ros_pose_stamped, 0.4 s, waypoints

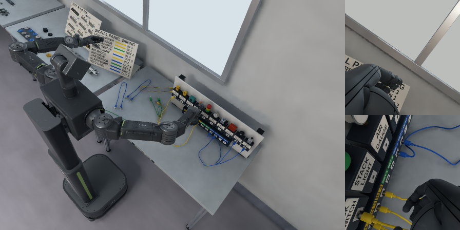R 639 -386 175, 50 61 -62, -2 -71 -71, 14, tips 14 21 91, 14 58 92, 5 37 62, -8 34 55, -18 33 50. L 507 402 386, 55 -79 -26, -82 -57 0, 81, tips 13 10 103, 18 -89 104, 3 -90 105, -11 -90 102, -24 -88 86. Base. Camera -239 -775 1390, 51 32 -79, 66 -74 13
right_pose: {position: {x: 0.6392, y: -0.3859, z: 0.1747}, orientation: {x: -0.893, y: 0.108, z: -0.235, w: 0.367}}
right_gripper: {position: 0.0138}
right_thumb: {thumb_x: 0.0137, thumb_y: 0.0210, thumb_z: 0.0907}
right_index: {index_x: 0.0141, index_y: 0.0582, index_z: 0.0916}
right_middle: {middle_x: 0.0054, middle_y: 0.0366, middle_z: 0.0623}
right_ring: {ring_x: -0.0081, ring_y: 0.0337, ring_z: 0.0551}
right_little: {little_x: -0.0178, little_y: 0.0325, little_z: 0.0498}
left_pose: {position: {x: 0.5066, y: 0.4020, z: 0.3861}, orientation: {x: 0.704, y: -0.367, z: 0.539, w: 0.282}}
left_gripper: {position: 0.0806}
left_thumb: {thumb_x: 0.0126, thumb_y: 0.0104, thumb_z: 0.1033}
left_index: {index_x: 0.0177, index_y: -0.0891, index_z: 0.1042}
left_middle: {middle_x: 0.0033, middle_y: -0.0896, middle_z: 0.1052}
left_ring: {ring_x: -0.0105, ring_y: -0.0901, ring_z: 0.1021}
left_little: {little_x: -0.0237, little_y: -0.0879, little_z: 0.0857}
base: {forward: 0.0000, left: 0.0000, turn_left: 0.000}

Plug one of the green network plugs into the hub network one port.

right_pose: {position: {x: 0.6337, y: -0.2515, z: 0.2058}, orientation: {x: -0.925, y: -0.057, z: -0.219, w: 0.305}}
right_gripper: {position: 0.0140}
right_thumb: {thumb_x: 0.0136, thumb_y: 0.0206, thumb_z: 0.0908}
right_index: {index_x: 0.0141, index_y: 0.0584, index_z: 0.0917}
right_middle: {middle_x: 0.0055, middle_y: 0.0366, middle_z: 0.0624}
right_ring: {ring_x: -0.0081, ring_y: 0.0338, ring_z: 0.0547}
right_little: {little_x: -0.0178, little_y: 0.0331, little_z: 0.0503}
left_pose: {position: {x: 0.5070, y: 0.4023, z: 0.3856}, orientation: {x: 0.704, y: -0.367, z: 0.539, w: 0.282}}
